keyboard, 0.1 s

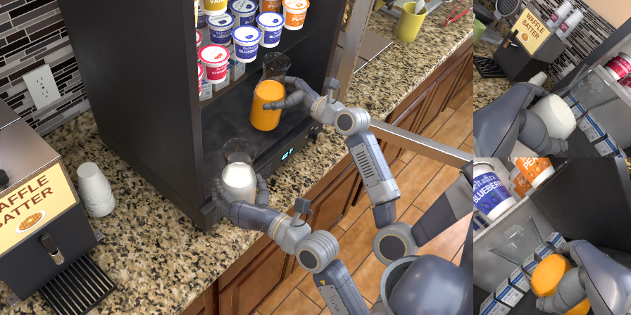R 104 797 877, -95 28 11, 12 0 99, 77, tips 15 3 124, 21 95 125, 3 95 125, -13 94 122, -27 90 109. L 25 806 597, -20 14 97, 98 -1 20, 77, tips 14 -4 124, 20 -96 126, 4 -96 125, -13 -96 122, -28 -94 107. Camera 1051, 2 77 64, 100 -2 0

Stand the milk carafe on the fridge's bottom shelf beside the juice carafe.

R> a6 w13 x15 L> d7 r3 w15 e1 x14
